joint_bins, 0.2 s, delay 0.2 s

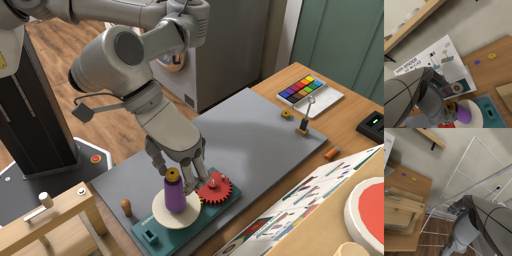R joints 100 43 -64 103 -108 94 -100, 563 5 290, 0 0 -100, 100 0 0, 104, tips 9 -10 133, 25 112 135, 7 113 135, -11 113 131. L joints 43 74 -32 117 50 -98 81, 628 457 188, 0 0 -100, -77 -64 0, 41, tips 13 -18 135, 26 -76 135, 7 -76 135, -11 -43 71. Torso joints 592. Camera 961 407 651, -68 17 -71, 27 96 -3

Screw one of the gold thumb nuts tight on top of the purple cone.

128 129 128 129 128 128 128 255 128 128 128 128 128 128 128 128 128 128 128 128 126 128 130 146 129 117 141 75 128 126 128 128 128 128 128 128 128 128 128 128 128
